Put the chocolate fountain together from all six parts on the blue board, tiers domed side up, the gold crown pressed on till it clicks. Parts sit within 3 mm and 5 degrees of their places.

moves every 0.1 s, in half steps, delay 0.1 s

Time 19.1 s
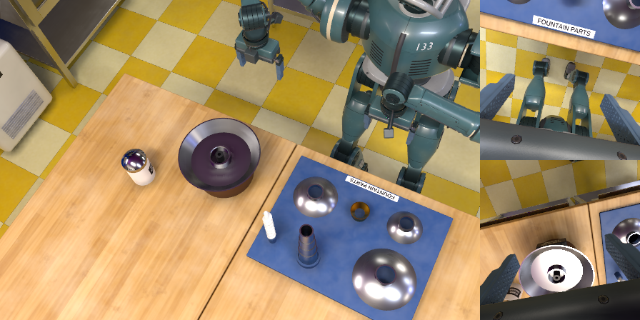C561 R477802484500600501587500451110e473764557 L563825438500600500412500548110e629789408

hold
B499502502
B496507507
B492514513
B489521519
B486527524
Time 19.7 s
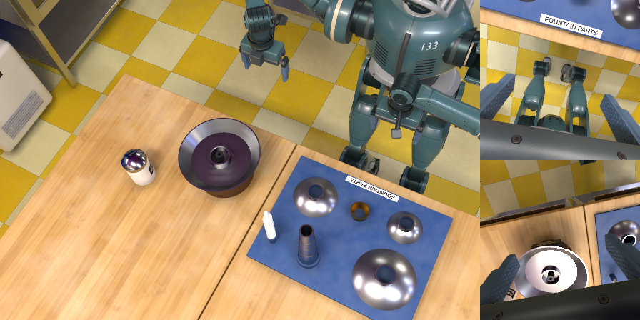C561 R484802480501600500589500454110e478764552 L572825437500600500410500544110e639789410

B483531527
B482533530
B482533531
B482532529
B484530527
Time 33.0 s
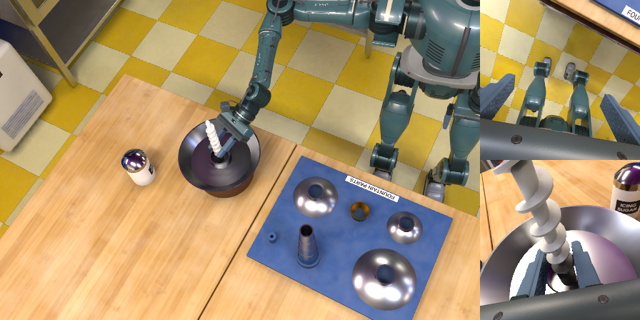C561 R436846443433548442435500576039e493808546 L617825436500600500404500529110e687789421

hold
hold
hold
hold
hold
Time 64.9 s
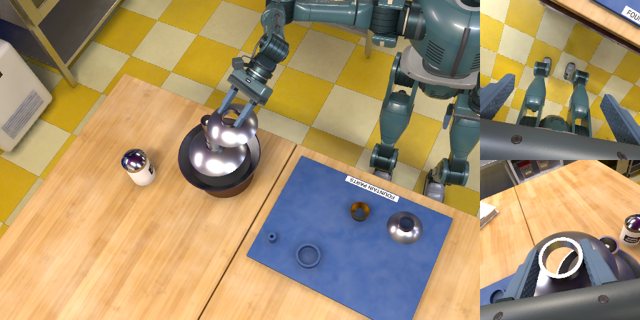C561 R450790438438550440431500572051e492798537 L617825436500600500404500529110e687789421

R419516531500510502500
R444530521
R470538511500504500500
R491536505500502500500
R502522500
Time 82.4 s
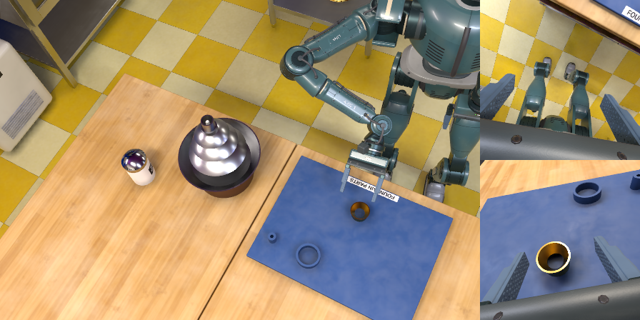C561 R543865407468550420407500537084e504806488 L617825436500600500404500529110e687789421

hold
R500498500
hold
hold
hold
R496512489
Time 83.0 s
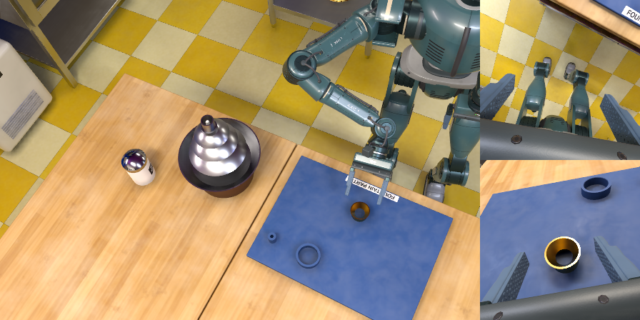C561 R545866406468550419407500536084e504806487 L617825436500600500404500529110e687789421

R493526481500500500490
R491538472
R489542470502500500489
R491538472e513510482
R493530481
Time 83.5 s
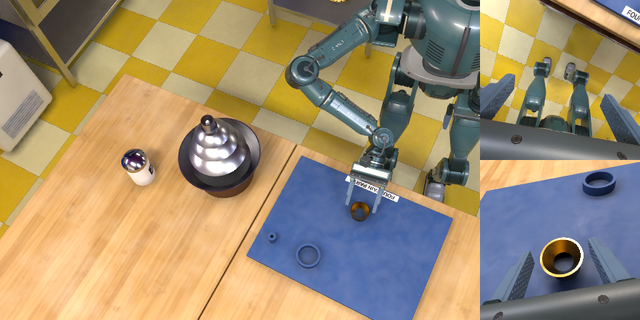C561 R542874400468550420407499537068e507810483 L617825436500600500404500529110e687789421

R496514489
hold
hold
R502500500500500498460
R500500500500500500460
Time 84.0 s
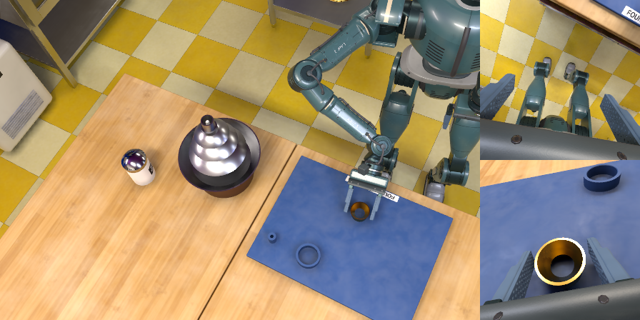C561 R542876398469551420407500536068e508811482 L617825436500600500404500529110e687789421

R500500500500500500460
R500500500500500500460
R500500500500500500490
R500500500500500500490
R500500500500500500490
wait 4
R500482500
R498460502
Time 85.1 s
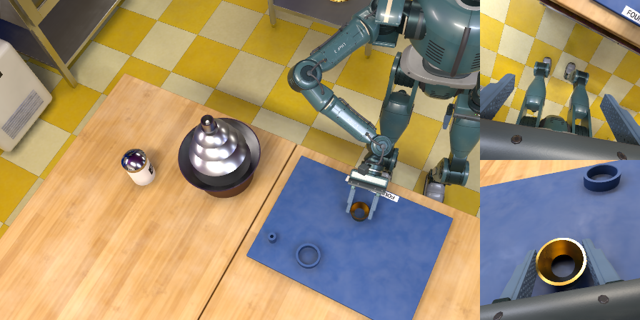C561 R542876398468551420407500536056e507810483 L617825436500600500404500529110e687789421

R489432504
R478414510500504500500
R456412519500506500500
R437416525500508500500
R423426531500510500500
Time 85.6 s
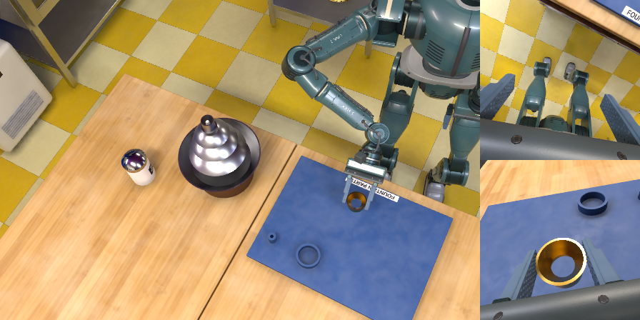C561 R535857401466551421408500539056e501800494 L617825436500600500404500529110e687789421

R417430532500512500500
R415434534500512500500e474472579
R415434534500512500500
R417434534500512500500
R415434534500512502500
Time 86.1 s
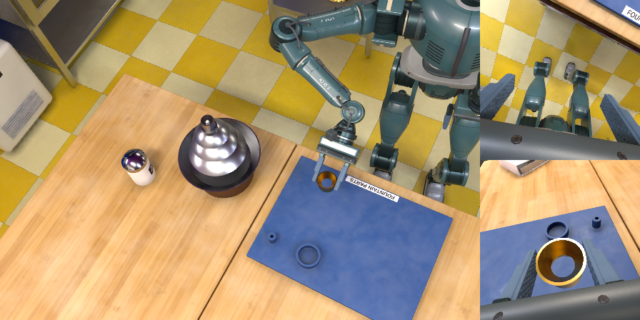C561 R513838410458551424412500548056e494794514 L617825436500600500404500529110e687789421

R415432534500512502500
R415432534500512500500
R415434534500512500500
R415434536500510500500
R416434536500510500500
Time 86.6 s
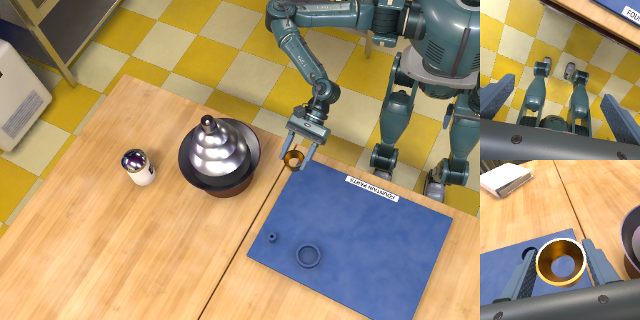C561 R490820419451550429418500557056e492796531 L617825436500600500404500529110e687789421

R417432534500512500500
R417432534500512502500
R415434534500512502500
R413438535500512500500e502494513
R411440535500512500500e502490511
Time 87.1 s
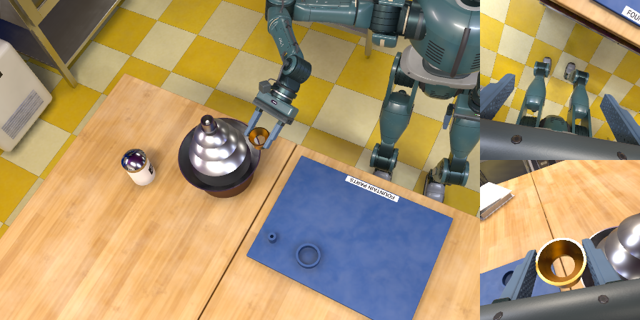C561 R467802429444550435424500565056e492796537 L617825436500600500404500529110e687789421

R408452539500512500500e502492511
R404466540502514502500
R406482538500514502500
R417494534500512500500
R439506526500508500500
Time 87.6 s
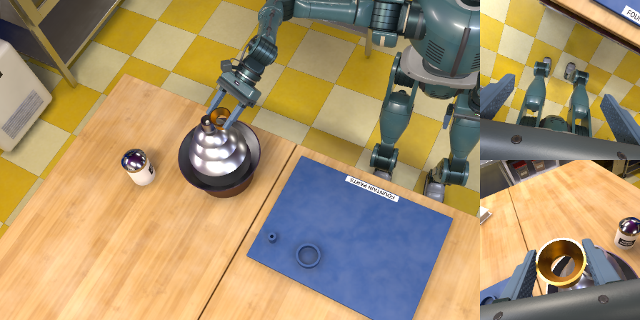C561 R442793439436551442432500574056e493796539 L617825436500600500404500529110e687789421

R465514516500506500500
R485512505
hold
hold
R502500500
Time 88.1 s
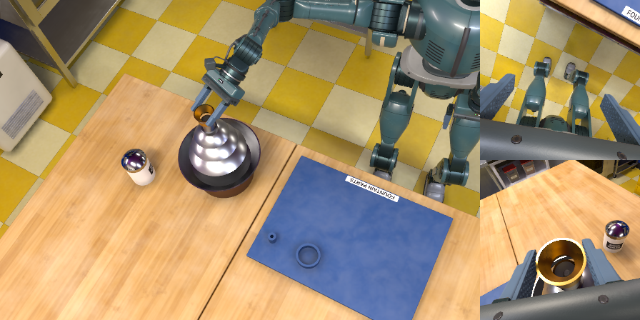C561 R436795442434551444435500576056e493797539 L617825436500600500404500529110e687789421

hold
R502502502
R502504502
R502508502
R500514500500500500508
R500520500
